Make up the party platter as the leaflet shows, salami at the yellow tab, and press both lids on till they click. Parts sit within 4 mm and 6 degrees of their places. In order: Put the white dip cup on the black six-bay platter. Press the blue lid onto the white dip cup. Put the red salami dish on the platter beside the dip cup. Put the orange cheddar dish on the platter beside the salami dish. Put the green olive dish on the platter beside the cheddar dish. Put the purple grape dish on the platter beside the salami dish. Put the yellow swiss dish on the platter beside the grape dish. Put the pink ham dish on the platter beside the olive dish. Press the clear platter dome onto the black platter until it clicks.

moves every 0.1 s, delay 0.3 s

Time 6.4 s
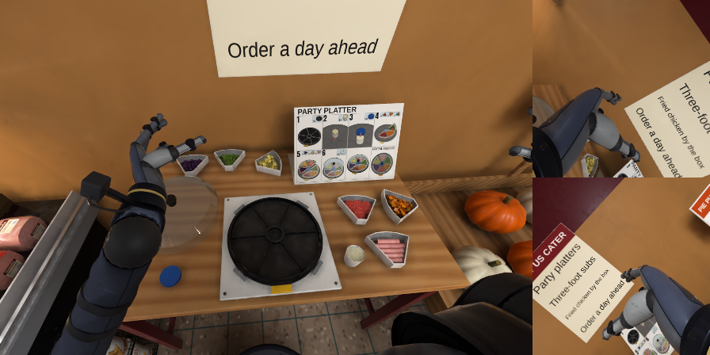C548 R611555321429486569570479569096t515488623i523606624m506606625r490540566l479539560e601614213 L461567340556485581582500443096t515512623i523394624m506394625r490460567l478462564e419628239 E483547

R501515507494501496500t500512501i501487500m500488500 Lt500488501i501513500m500512500l500500499
R501525512489501492500t500506500i501496500m500490500 Lt500487500i501511500m500512500
R500534515485501489500t500505500i500498500m500495500 Lt500488500i500511500m500512500
R498541515483501488500i500497500m500499500 Lt500488500i500506500m500512500
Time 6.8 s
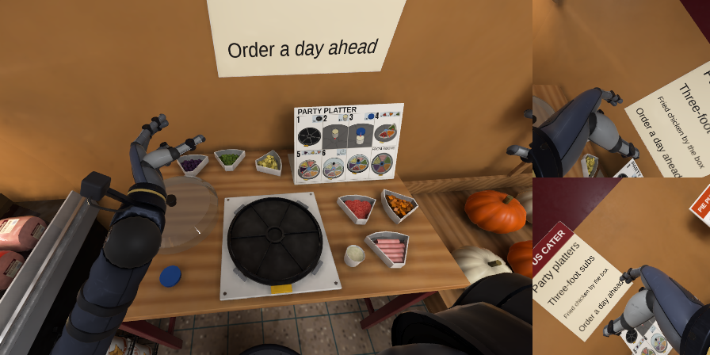C548 R611557323428490569569480569083t515497624i523593625m506597625r490540566l479539560e602613212 L461567340556485581582500443083t515503624i523407625m506403625r490460566l479461560e419628239 E483547

R495544512483502488500t500512501i499493500m500496500r500500498l500500498 Lt500495500i500505500m500505500
R492545509484502488500t500503500i500499500m500498500r499500500l500500499e505492496 Lt500501500i500501500m501500500
R489545506484501489500t500499500i500502500r500500501l500499500e501498499 Lt500494500i500505500m500503500l500500499
R486546503485502490500l500500501e504490494 Lt500499500i500501500m500502500
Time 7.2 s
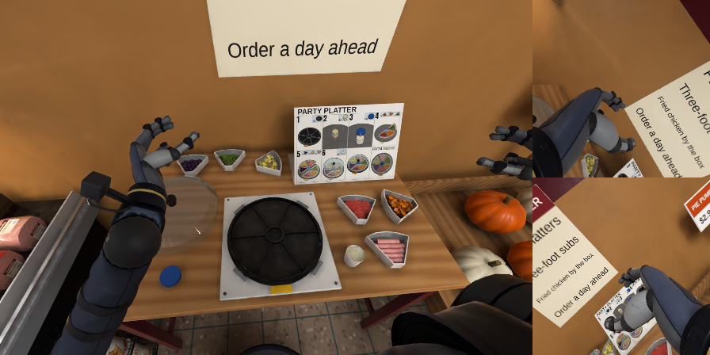C548 R611574329430517569568485572071t515503624i524588625m506591625r490540566l479539560e608605208 L461567340556485581582500443056t515489624i524418625m506418625r490460566l479461560e419628239 E483547

R482546500486502491500e503489491 Lt500493500i500504500m500504500
R479546495487501492500 Lt500501500i500498500m501500500
R477546491488501492500
R474547488490501493500 Lt500502500i500498500m500499500l500500501
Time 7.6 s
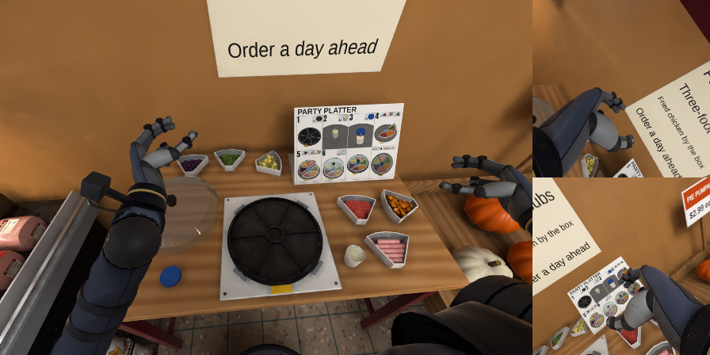C548 R605596331437544564568491573069t515505625i524589625m506589625r490540566l479539560e609602206 L461568340556485581582500443051t515486624i524421625m506420625r490460566l478461559e419628239 E483547

R470548485491500494500
R467552481491500494500
R467556478492500495500
R467558477495500496500
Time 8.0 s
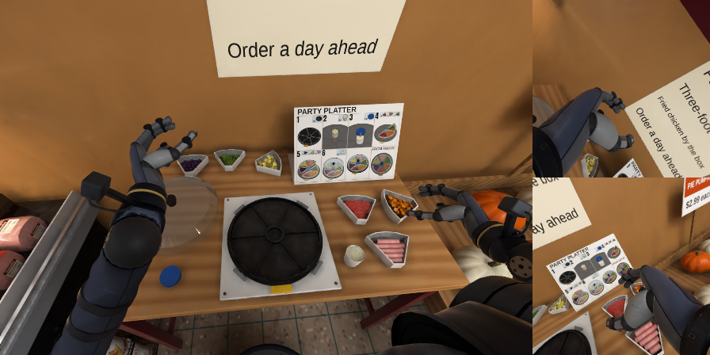C548 R595618327443560556568496573069t515504625i524589625m506589625r490540566l479539560e599607202 L461568340556485581582500443052t515486624i524420625m507420625r490460566l478461560e419628239 E483547

R471553479496500497500
R479538484497500498500
R488522491
R495509496499500500500
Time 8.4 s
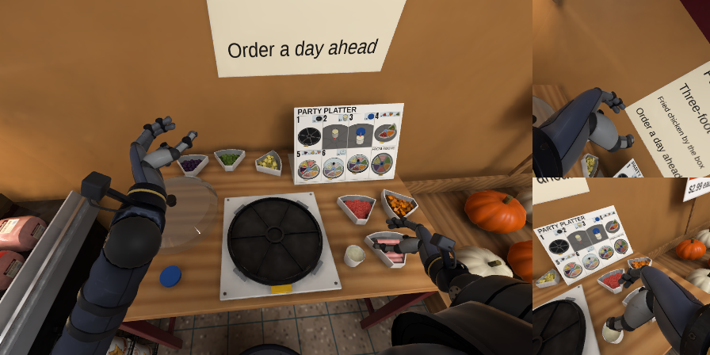C548 R580643317448569550568499573069t515504625i524589625m506589625r490540566l479539560e580612194 L461568340556485581582500443052t515487624i524420625m506420625r490460566l478461560e419628239 E483547

hold
hold
hold
R499505501
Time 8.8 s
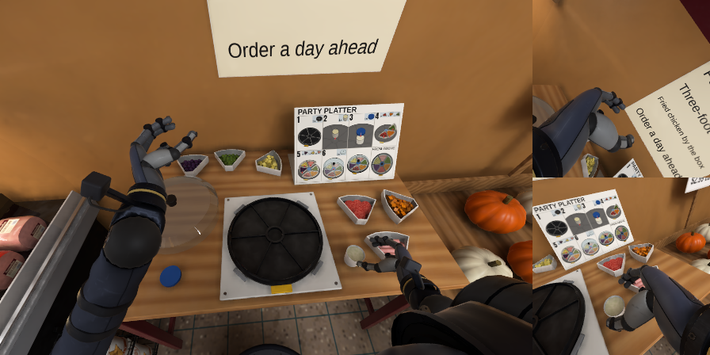C548 R576651313449571549568500573069t515504625i524589625m506589625r490540566l479539560e575612192 L461568340556485581582500443052t515487624i524420625m506420625r490460566l478461560e419628239 E483547

R498511503
R496519505
R494524506
R494523506
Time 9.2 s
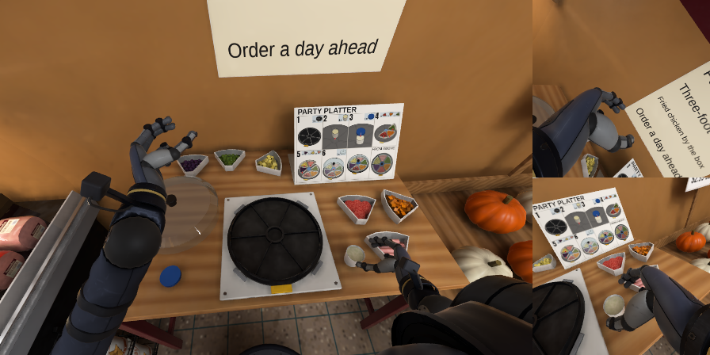C548 R575653314449571549568500573069t515504625i524589625m506589625r490540566l479539560e575613193 L461568340556485581582500443052t515487624i524420625m506420625r490460566l478461560e419628239 E483547

R495518504t500503500i500496500m501496500
R497512502t500504500i500495500m501495500
R498507501t500504500i500495500m500495500
Rt500504500i500495500m500495500
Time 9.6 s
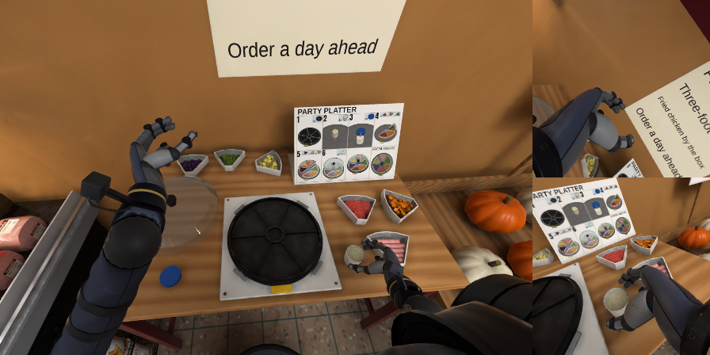C548 R573663316448571548568500573068t515505625i524588625m506588625r490540566l479539560e573617196 L461568340556485581582500443052t515487624i524420625m506420625r490460566l478461560e419628239 E483547

Rt500504500i500495500m500495500
Rt500504500i500495500m500495500
Rt500504500i500495500m500495500
Rt500504500i500495500m500495500
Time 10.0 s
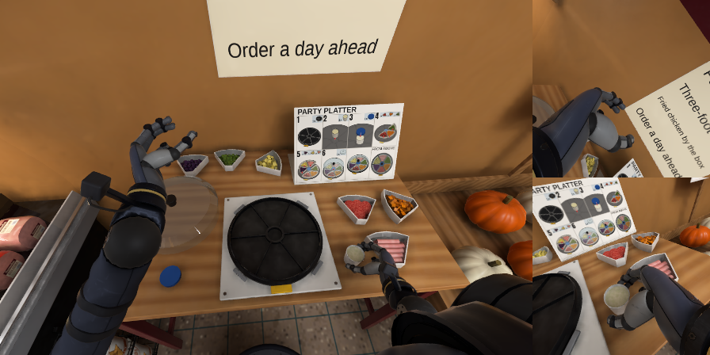C548 R572665317448571548568500573056t515510625i524582625m506581625r490540566l479539560e572617197 L461568340556485581582500443052t515487624i524420625m506420625r490460566l478461560e419628239 E483547

Rt500504500i500495500m500495500
Rt500499500i500501500m500495500
Rt500502500i500499500m500499500
R500499500t500509499i500497499m500498499r500500498l500500499
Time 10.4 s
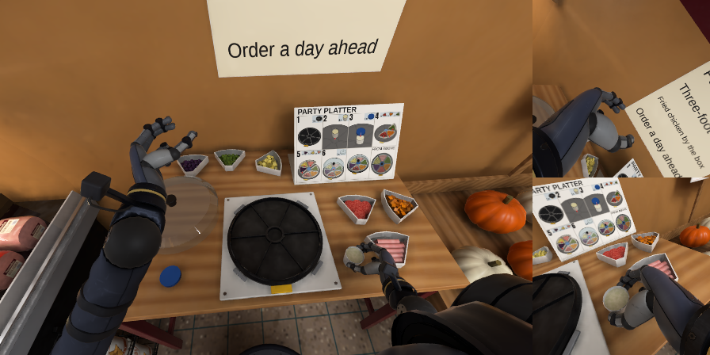C548 R572665317449571548568500573048t515513625i524577626m506575626r490540566l479539560e572617197 L461568340556485581582500443052t515487624i524420625m506420625r490460566l478461560e419628239 E483547

R500493500t501515498i499493499m500495498r500500497l501500497
R497484501500499500500t501516498i499493499m500493498
R487472505500497500500t501516498i499491499m500492498r500500497l501501497e503500501
R476465509500494500500t501515498r500500497e514501505
R461471514500490500500l500500498e527504515
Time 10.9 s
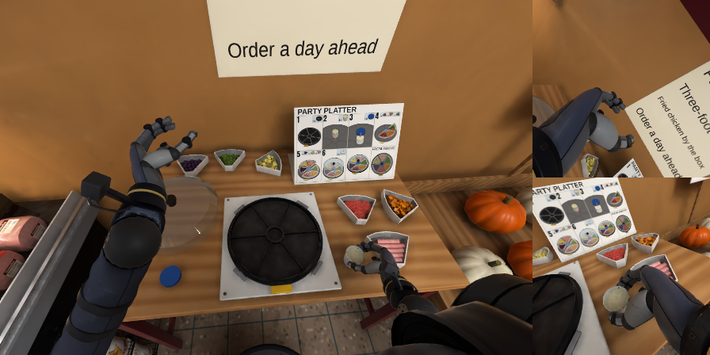C548 R572661317448571548568500573046t515514624i523576625m506575625r490540564l479539557e572617196 L461568340556485581582500443052t515487624i524420625m506420625r490460566l478461560e419628239 E483547

R450482518500487501500r500500497l500500498e536508528
R445491520500485501500e537511539
R443497521500485500500r500500497l500501498e524516544
R443502520500485500500e506520545
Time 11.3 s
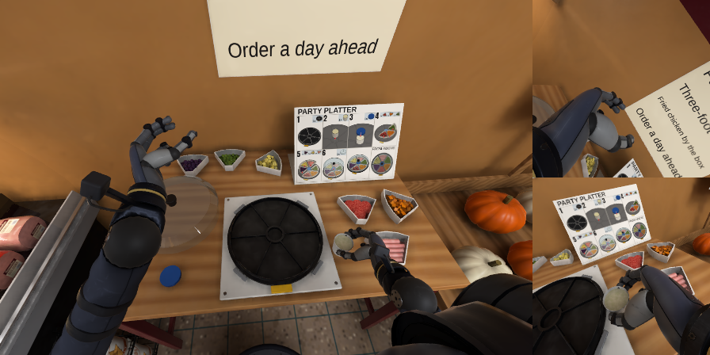C548 R555649323442571540557500582045t515514624i523576625m507574625r490540561l479540555e582619203 L461567340556485581582500443052t515487624i524420625m506420625r490460566l478461560e419628239 E483547

R443506520500485500500t502516498r499501498l500501498e494521545
R445511519500486500500e490519543
R451514517500487501500
R465511513500490501500r500501499l500501499
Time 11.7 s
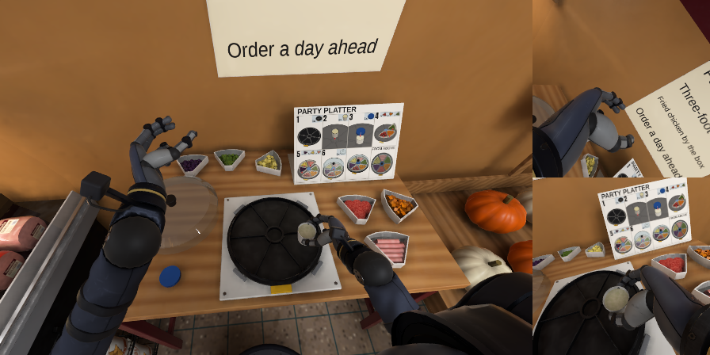C548 R530650331435571526537500593045t515514624i523576625m507574625r490541558l479541552e586627223 L461567340556485581582500443052t515487624i524420625m506420625r490460566l478461560e419628239 E483547

R479505508500494500500
R490501503 L500499499
Rr500502499
R500500499
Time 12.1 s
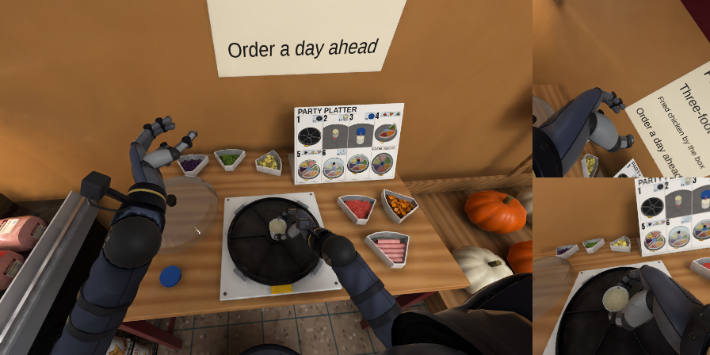C548 R514655337431571516523500597045t515514624i523576625m507574625r490542556l478542551e582632236 L461567340556485581582500443052t515487624i524420625m506420625r490460566l478461560e419628239 E483547

hold
hold
R501502502
R502504503500500501500
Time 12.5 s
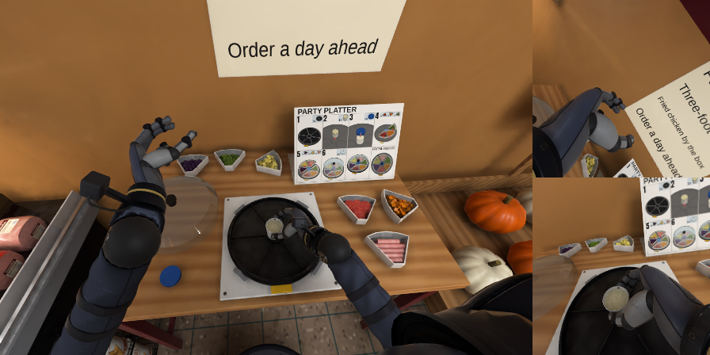C548 R513655337431571516523500597045t515514624i523576625m507574625r490543556l478542551e582632236 L461567340556485581582500443052t515487624i524420625m506420625r490460566l478461560e419628239 E483547

R502506503
R502507502
R501509501
R500510500
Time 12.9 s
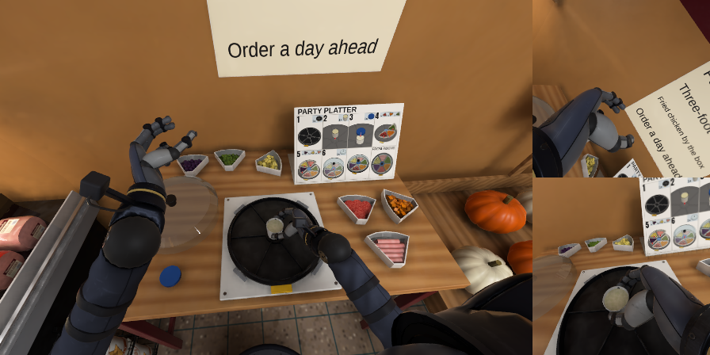C548 R514656338431570516523500597045t515514624i523576625m507574625r490543556l478542551e582632237 L461567340556485581582500443052t515487624i524420625m506420625r490460566l478461560e419628239 E483547

R499508499
R500505499
R500502500
hold
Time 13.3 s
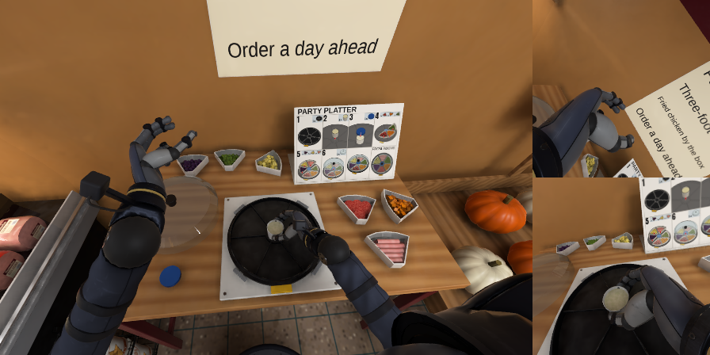C548 R514660338431570516523500597045t515514624i523576625m507574625r490543556l478542551e582632237 L461567340556485581582500443052t515487624i524420625m506420625r490460566l478461560e419628239 E483547

hold
R500499500t501512499i500494500m499494499
R500498500t500504500i500498500m500498500
Rt500499500i500501500m500501500
Rt500498500i500502500m500502500
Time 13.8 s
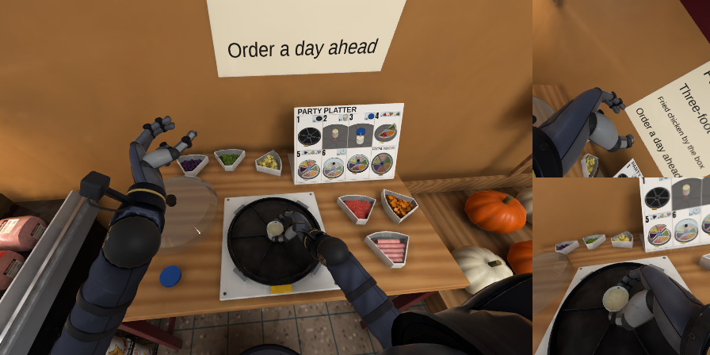C548 R514661338431570516523500597045t515514624i524576625m507574625r490543556l478542551e582632237 L461567340556485581582500443052t515487624i524420625m506420625r490460566l478461560e419628239 E483547

Rt500497500i500503500m500503500
Rt500496500i500504500m500504500
Rt500494500i500507500m500509500r500498504l501498503
Rt500497500r500499503l500499503
